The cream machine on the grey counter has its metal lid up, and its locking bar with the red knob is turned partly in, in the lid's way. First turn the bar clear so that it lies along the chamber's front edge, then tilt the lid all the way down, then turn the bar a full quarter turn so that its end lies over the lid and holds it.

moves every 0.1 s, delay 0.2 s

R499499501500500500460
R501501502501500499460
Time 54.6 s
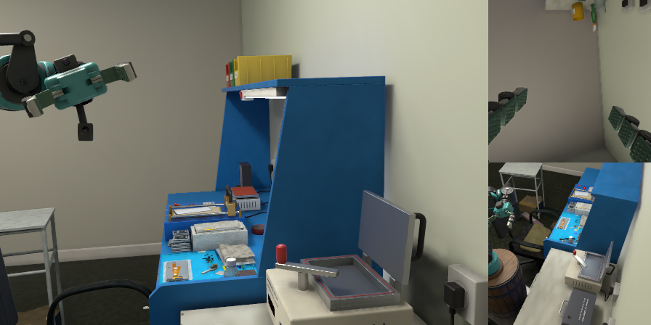C508 R451495405541508409587467536116

R503504504504499499460
R508510509508498497500
R513516515513496495460
R518522520517495493460
R521527524521495492460
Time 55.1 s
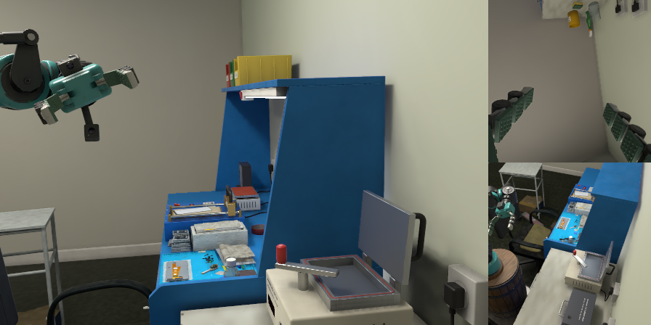C508 R454499407543514411585461535097

R523529526523495491472
R524530526523494490500
R524529526523494490500
R522529525523493491500
R521527525523493492500
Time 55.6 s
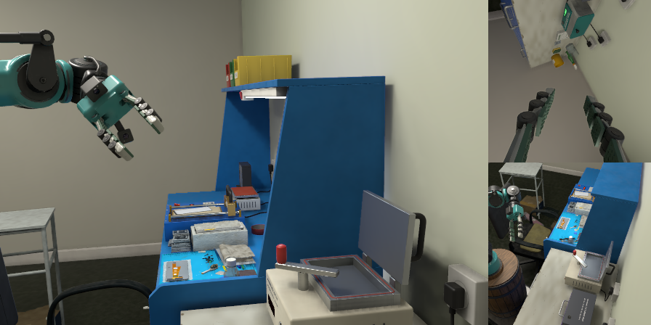C508 R465512419553535423575438524048

R520526523523493492500
R520524522522493492500
R519523521522493493500
R517522521522492494500
R516521520522492495500
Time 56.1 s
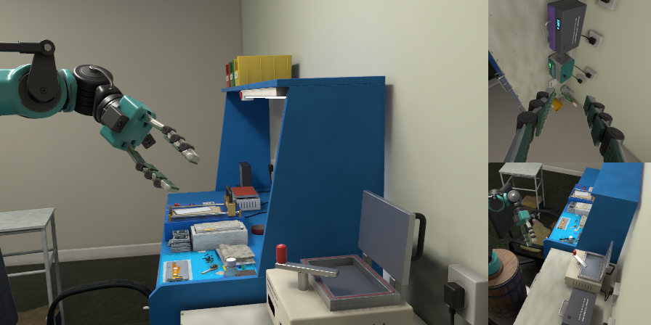C508 R478529433569553451561421499048

R516521519521493497500
R515520518521493498500
R515519518521492498500
R514519518522493499500
R514519518522493501500
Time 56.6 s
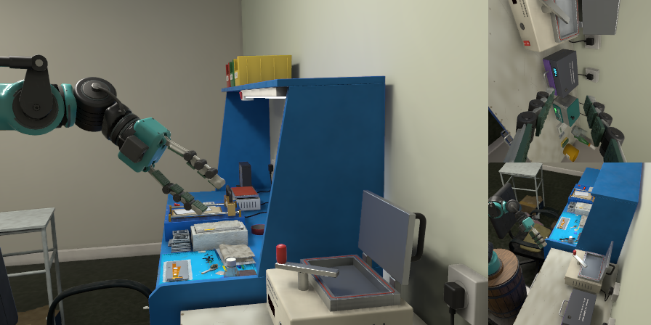C508 R486540442577561480557421477048

R515519518521493502500
R516520519521494503500
R516520520522495504500
R517521521523495506500
R518523522523496508500
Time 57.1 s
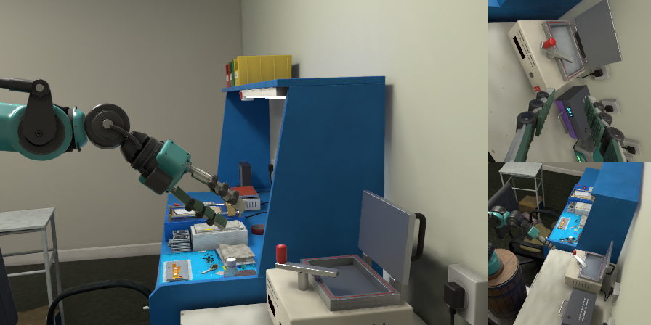C508 R496552454575563517563438452048

R520525524523497510500
R521527526524497512500
R522527526523498513500
R521525524521500513500
R516520519516501511500
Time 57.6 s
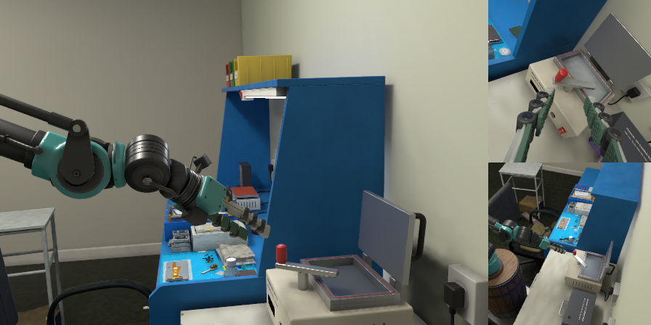C508 R507565466563560549573475436048

R510513513510501508500
R505506507504500504500
hold
hold
R499498499500500500500
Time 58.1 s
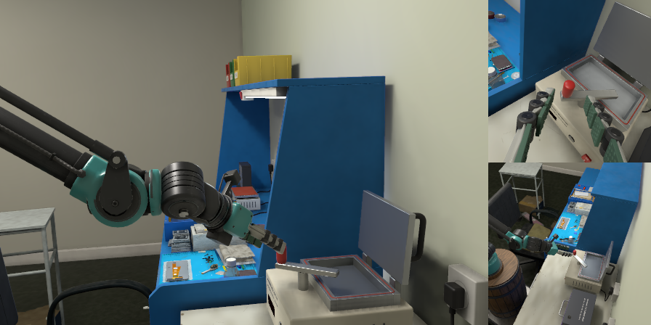C508 R514574474556557560574500432048

hold
R500500501
R504504506
R508508511
R512512516
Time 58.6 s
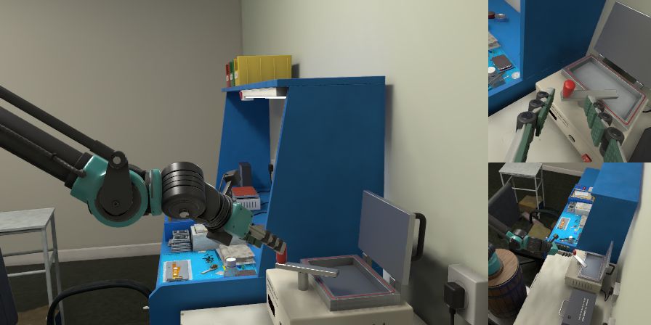C508 R514574474555557560574500432048

R514514518
R512512514
R506507508500500500460
R502502504500500500460
R500499501500500500460
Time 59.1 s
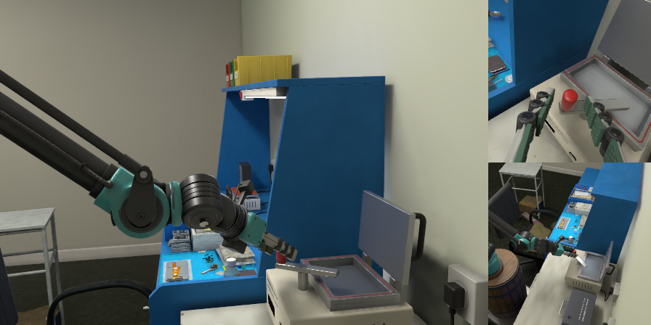C508 R520581482556557560574500432048

R500499500
R499499500500500500460
R499499500500500500468
hold
hold
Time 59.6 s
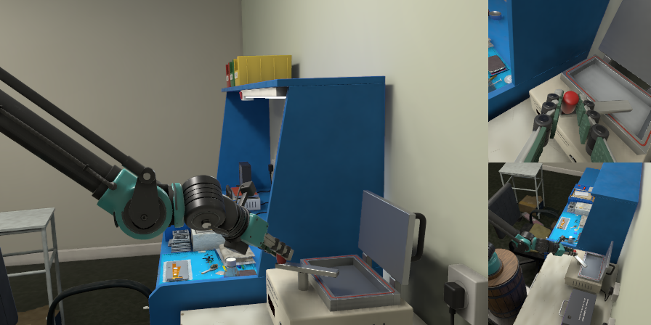C508 R521581483556557560574500432021

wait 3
R499498500
R499497499
hold
hold
R499497501500503500500
R500497502500507500500
R501497504500513500500
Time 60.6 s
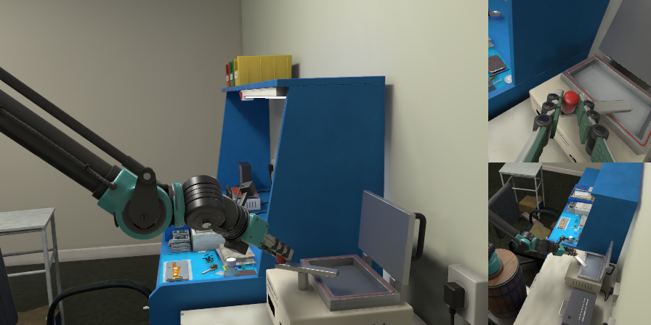C508 R521581483556557560574500432021

R502497506500517500500
R503497506500518500500
R503498505500518500500
R504497505500518500500
R504497505500518499500
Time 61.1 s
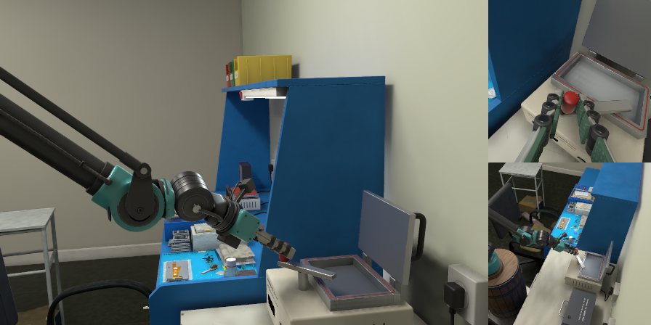C508 R523581486570558542551500414021

R505497505500518499500
R506497504500518499500
R506497504500518499500
R507497503500517499500
R508497503500517499500
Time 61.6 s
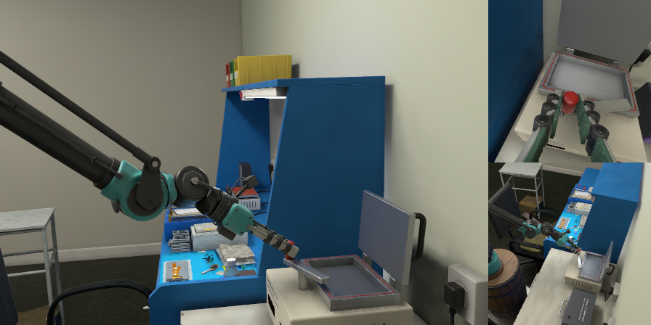C508 R526581489581558513516500401021

R508496502500517499500
R507496501500514500500
R506496500500511500500
R504496500500507499500
R503496499500504499527
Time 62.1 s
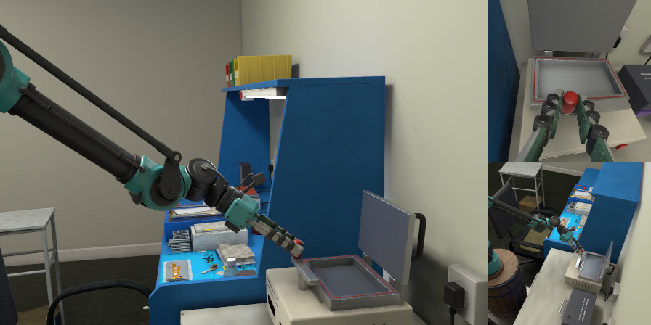C508 R529581490581558488485500401021

hold
R502496499499500499500
hold
R499499499500500499500
hold
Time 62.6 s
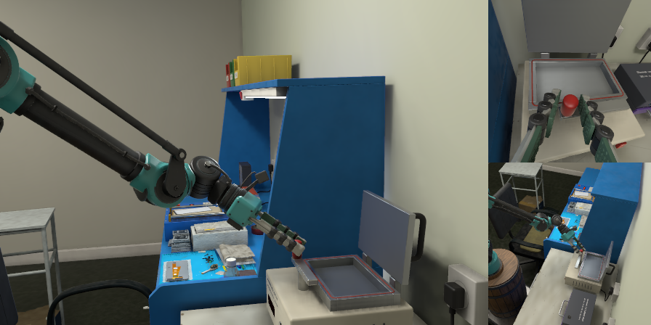C508 R530581491580558484480500402030

hold
hold
hold
R499494499
R499487498
R500475495500499502500
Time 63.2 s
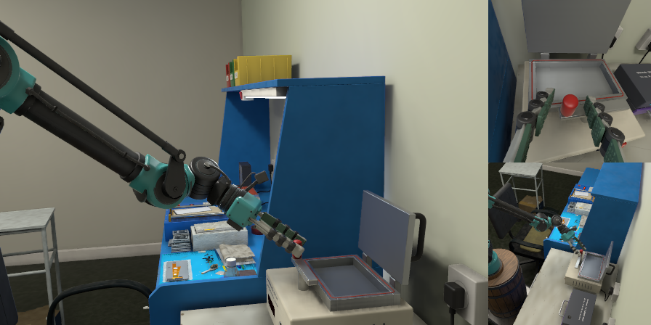C508 R530581491580557484480500402048

R503466491501498503500
R511461485501497505500
R519459480501496508500
R526461478502495510500
R530465477502495510500
